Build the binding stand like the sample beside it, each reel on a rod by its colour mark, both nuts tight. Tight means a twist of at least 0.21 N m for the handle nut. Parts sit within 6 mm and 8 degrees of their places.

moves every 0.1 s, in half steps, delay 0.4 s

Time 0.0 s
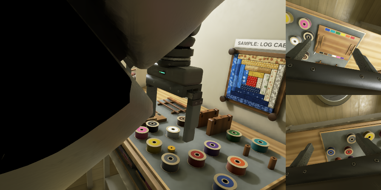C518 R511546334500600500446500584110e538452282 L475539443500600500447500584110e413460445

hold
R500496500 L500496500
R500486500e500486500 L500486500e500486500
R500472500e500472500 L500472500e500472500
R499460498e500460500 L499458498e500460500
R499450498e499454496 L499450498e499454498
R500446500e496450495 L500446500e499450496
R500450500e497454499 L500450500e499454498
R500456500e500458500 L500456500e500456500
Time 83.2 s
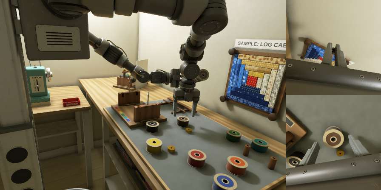C518 R548588442500600500600500504076e543483392 L574558513600500503499406534008e451528522

R499550498
R499556496
R502542499
R500524500
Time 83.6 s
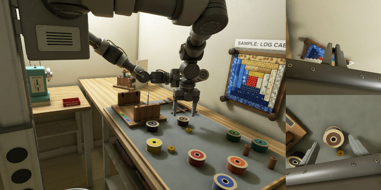C518 R548588442500600500600500504076e543483392 L574558513600500503499406534008e451528522

hold
hold
R497500499500500500470
R500502500
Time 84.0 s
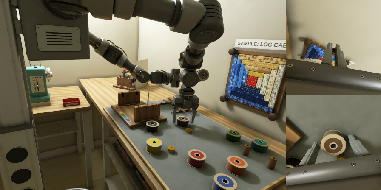C518 R548598441500600500600500504076e542490394 L574558513600500503499406534008e451528522

R500502500
hold
hold
hold
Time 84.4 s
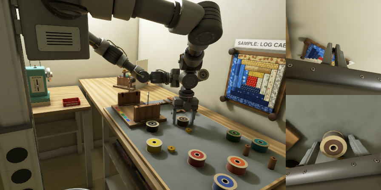C518 R548599441500600500600500504074e542490394 L574558513600500503499406534008e451528522

R501476502506500500490
R503452503515500499500
R510436505527500499500
R515434506536500501500
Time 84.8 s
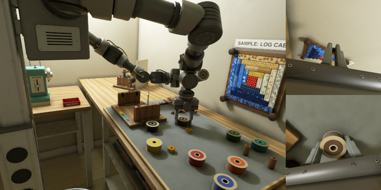C518 R548599441500600500600500504056e542491394 L574558513600500503499406534008e451528522

R521430506540502501500
R523430507540502501500
R526432508540500501500
R526432508540500501500
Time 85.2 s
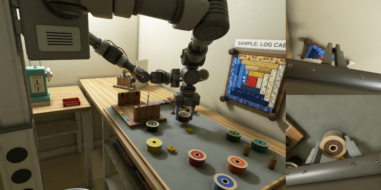C518 R549591442500600510600499504056e544486386 L574558513600500503499406534008e451528522

R528432507540500501500
R528432509540500501500
R530434509540500501500
R530432509540500501500
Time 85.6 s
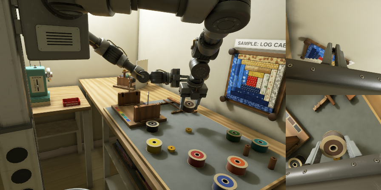C518 R553577444500593537600499503056e546482365 L574558513600500503499406534008e451528522

R531432511540502501500e485504448
R532430513540502501500
R533432516540500501500
R534434518540500501500
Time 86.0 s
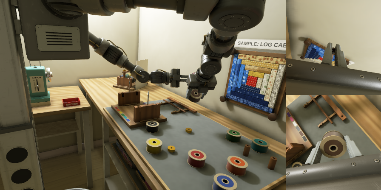C518 R559564445499579561600499503056e543482349 L574558513600500503499406534008e451528522

R532440527540500501500
R528448533538500500500
R520466535530500501500
R510484530522502501500
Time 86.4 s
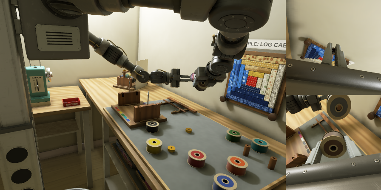C518 R567548448499556583600500502056e540484338 L574558513600500503499406534008e451528522

R503494520
R500498506504500499500
R498498501
R497500499500500500500
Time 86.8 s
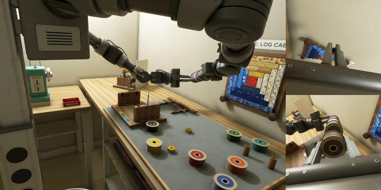C518 R572539454498537593600500502056e539489339 L574558513600500503499406534008e451527522

hold
R500504513
R498512532
R498514543
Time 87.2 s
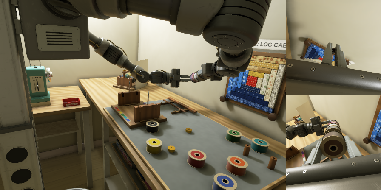C518 R572539456498532595600499502056e539491341 L574558513600500503499406534008e451527522

R499512534
R500506519
hold
R499498498
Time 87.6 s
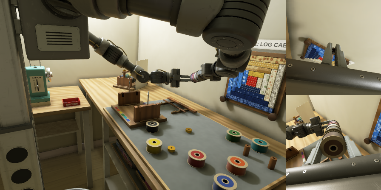C518 R572540459498532595600500502056e540492343 L574558513600500503499406534008e451527522

hold
hold
R499506522
R499512540
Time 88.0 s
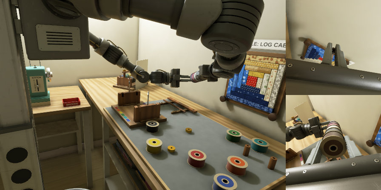C518 R572542464499532595600500502056e541494347 L574558513600500503499406534008e451527522

R498514545
R499512534500500500521
R498506518
R499502504
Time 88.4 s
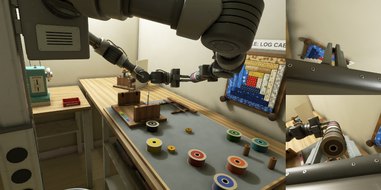C518 R572542466498532595600500502056e542495351 L574558513600500503499406534008e451528522

hold
hold
hold
R497492472496500499500
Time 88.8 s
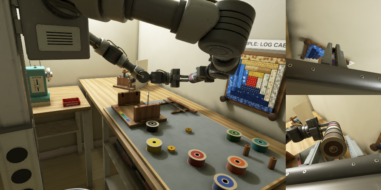C518 R572544472498532595600500502068e542496355 L574558513600500503499406534008e451528522

R490486440490502501500
R471496421478502503500
R447514423466502505500e493446443
R431530433460502507500e494448456
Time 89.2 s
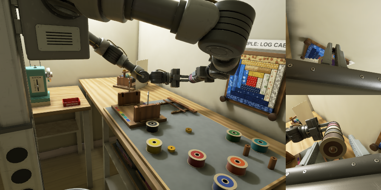C518 R572544472498532595600500502077e542496355 L574558513600500503499406534008e451527522

R424538443458504508500e494460470
R420544451458504506500e497470484
R420548451458504506500e503474501
R418550452458504506500e508478516
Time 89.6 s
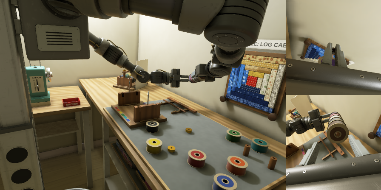C518 R567544458499545589600502500077e541489343 L574558513600500503499406534008e451528522

R417550454458506506500e511480526
R419552460459506503500e515482539
R421552461459506503500
R421556461457506504500
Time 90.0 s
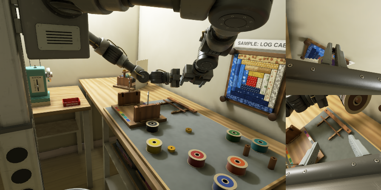C518 R549554446499571570600506495077e540481340 L574558513600500503499406534008e451527522

R423554460459506503500
R422558463459508503500
R427562464459508503500
R432566468458508501500
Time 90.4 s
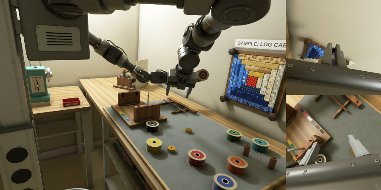C518 R535564438500586550599506490077e543479346 L574558513600500503499406534008e451528522

R442566471462506500500e497526621
R457558479468506500500
R477542487477504501500
R489524493
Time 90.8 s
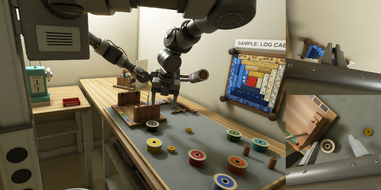C518 R519576430500597524598504483077e546480365 L574558513600500503499406534008e451528522

R497508497496500499500
hold
R501498502500500500500
hold
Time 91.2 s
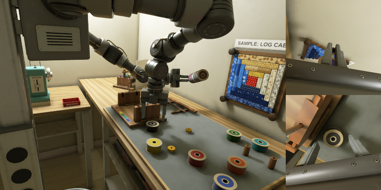C518 R511587426500600502598500478077e544486385 L574558513600500503499406534008e451528522

R500500500
R499514498
R499538498
R500552500
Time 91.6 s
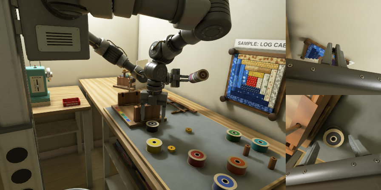C518 R510588425500600500598500478077e544486387 L574558513600500503499406534008e451528522

R500550500
R500534500500500500469
R498518501
R500504500
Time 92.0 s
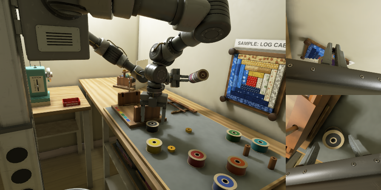C518 R510593425500600500598500478077e543491386 L574558513600500503499406534008e451528522

hold
hold
hold
hold
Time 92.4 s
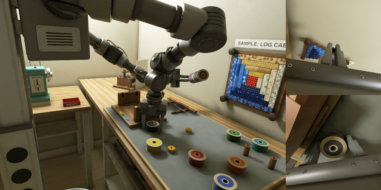C518 R511599426500600500598500478060e543495386 L574558513600500503499406534008e451528522

hold
hold
R499500498
hold
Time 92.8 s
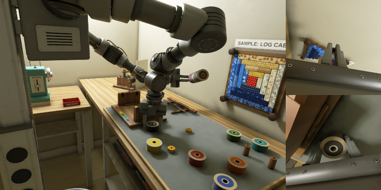C518 R511599425500600500598500478056e543495386 L574558513600500503499406534008e451528522

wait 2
R505472503508500499500
R512444504516500499500
R529424511527500499500
R546422516534500501500
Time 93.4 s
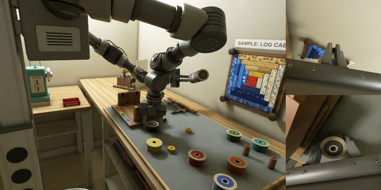C518 R511599425500600500598500478055e543495386 L574558513600500503499406534008e451528522

R562422521539502502500e502456375
R567424524540502501500e493464374
R572428524540500501500e483478381
R572430524540500501500e478486391
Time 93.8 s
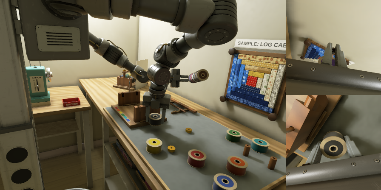C518 R514588427500599513598502478055e545489377 L574558513600500503499406534008e451528522

R574432526540500501500e476492409
R575432528540502499500e476496424
R577434529542502499500e477500438
R577436529542502500500
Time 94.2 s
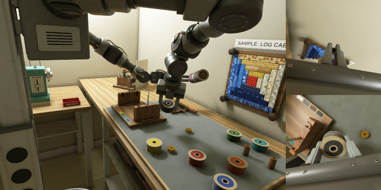C518 R528573432499592540597510480055e544482353 L574558513600500503499406534008e451528522

R578436531540500501500
R576438531540500501500
R578440537540500501500
R577444540540502501500
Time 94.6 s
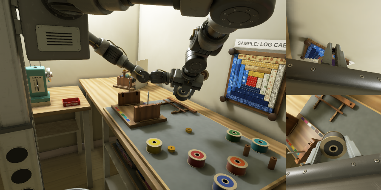C518 R544559437499577564597515482055e539481337 L574558513600500503499406534008e451528522

R573448547538502500500
R565456550538502500500
R546472548530500501500
R524488540522500501500
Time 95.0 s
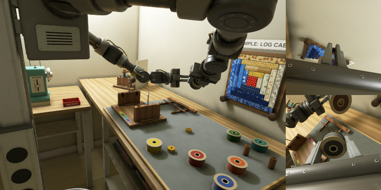C518 R560547444498556583597521488055e537483332 L574558513600500503499406534008e451528522

R508496525
R501500508504502499500
hold
R497500499
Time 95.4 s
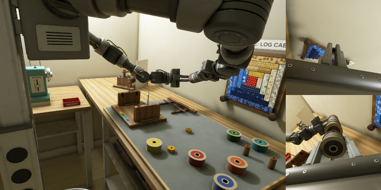C518 R572539454498535594597524493056e539489338 L574558513600500503499406534008e451527522

hold
R500502513
R499510534
R498512545
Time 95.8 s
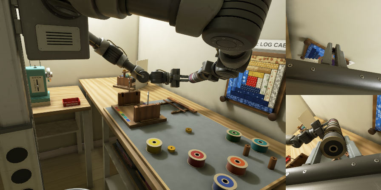C518 R572539456499532595597524493056e539492340 L574558513600500503499406534008e451527522

R499510534
R500504519
hold
hold
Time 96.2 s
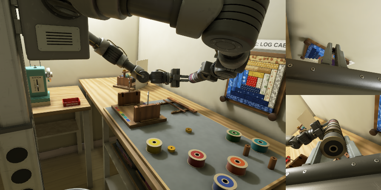C518 R572541460499532595597524493056e540493343 L574558513600500503499406534008e451528522

hold
hold
R499506522e508496523
R497512541e509504539
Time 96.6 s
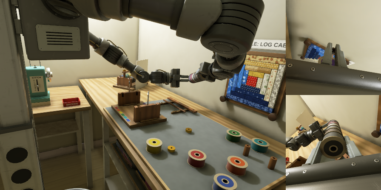C518 R572542464499532595597524493056e541494347 L574558513600500503499406534008e451528522

R496514546
R499512534
R499506517
R499500504500500500521
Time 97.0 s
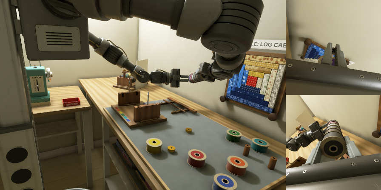C518 R572542466499532595597524493056e541494348 L574558513600500503499406534008e451528522

hold
hold
hold
hold
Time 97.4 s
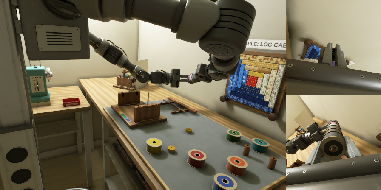C518 R572544472499532595597524493056e542496355 L574558513600500503499406534008e451528522

hold
hold
hold
R498490475497500499500
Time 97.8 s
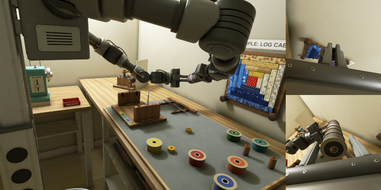C518 R572544472499532595597524493077e542496355 L574558513600500503499406534008e451528522

R497478453491498497500
R490462451480496492500
R476452468471494489500
R469446483464492487500
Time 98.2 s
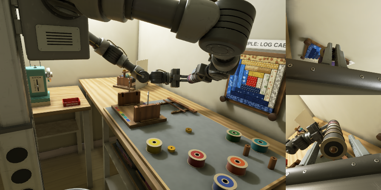C518 R572544471499533594597524493077e542495354 L574558513600500503499406534008e451528522

R465446491461492486500 L497494503
R463446496462490487500 L487472498502498499500
R461446496462490487500 L473444490506494500500
R459448497462488487500 L451426481511490501500
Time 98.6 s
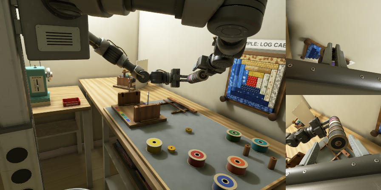C518 R569536463499546589598517492077e542486348 L574558513600500503499406534008e451528522

R456448500462488487500 L432420474513488500500e474464568
R452452501463488489500 L420424468513488500500e477468556
R451454504463488491500 L417430467515488499500e484478539
R447458505461486492500 L413436462515488501500e489488523
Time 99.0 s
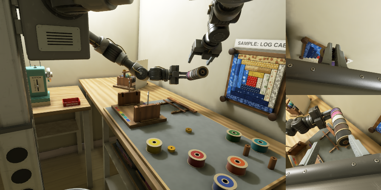C518 R562526462499568574600506496077e543468351 L571551512600500506498405530008e449525528

R443464507461486492500 L411442462513486502500e496498506
R440472510464486493500 L409446461513486500500e501516485
R436480511464486493500 L406454458513488500500e494556462
R436492511463486496500 L408466457513488502500e474600437
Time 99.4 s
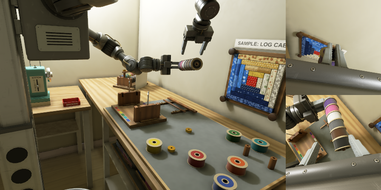C518 R551515462499586551600498506077e541447366 L552535504599500515498402518008e444518541

R437506513465486497500 L411480462513486502500e443646407
R443522513465486497500 L431500477510488499500e432636405
R452534508466486499500 L456518489506490498500e440596429
R466538505472488499500 L479518494504494499500e466548461
